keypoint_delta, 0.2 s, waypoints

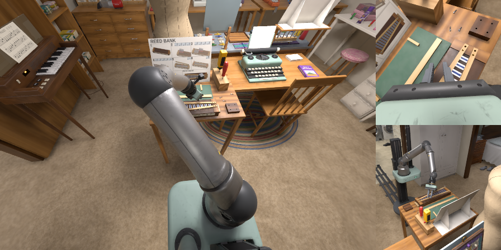R 70 599 638, 42 78 45, 65 9 -76, 22. Camera 1447, 0 82 57, 100 0 0

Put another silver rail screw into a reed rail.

R561492535481522476478521473
